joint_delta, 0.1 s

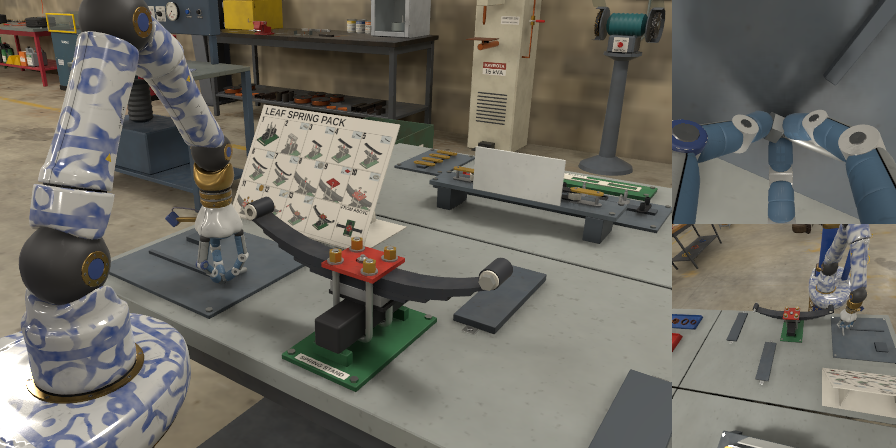R joints -14 22 3 122 -2 36 16, 422 110 892, 0 0 -100, 100 5 0, 8, tips 0 -17 144, 8 3 145, -10 3 145. Torso joints 528. Base. Camera -306 -750 1441, 73 57 -38, 61 -79 -2

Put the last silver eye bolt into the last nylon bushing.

R503471504492502537491501t500516491i474489481m526492482
